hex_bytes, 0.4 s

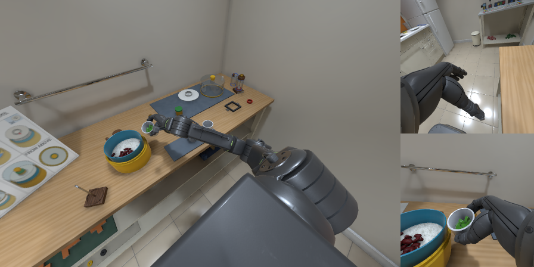R -227 444 424, -69 72 1, -30 -30 91, 50, tips 13 7 105, 20 70 105, 6 69 105, -8 35 47, -18 35 43. L -461 438 -91, -39 91 15, 24 -5 97, 81, tips 13 10 103, 18 -89 104, 3 -90 105, -11 -90 102, -24 -88 86. Base. Head -40 49. Camera 589, 0 75 66, 100 0 0

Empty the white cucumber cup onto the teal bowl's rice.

A0C9608BE9176F24E58F98168047FF800800800800800800800800800800800800800800800800800800000800800800800800800800800800800800800800800800800800800800800
